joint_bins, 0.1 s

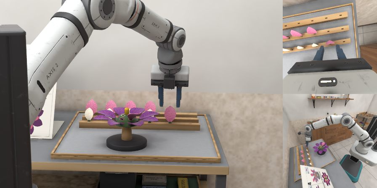R joints 53 46 65 12 51 -32, 533 -573 101, 31 -15 -94, -45 -89 0, 40. Torso joints 411. Camera -757 -1 464, 91 -34 -23, -34 -94 1

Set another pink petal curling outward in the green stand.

128 128 128 130 129 125 93 128
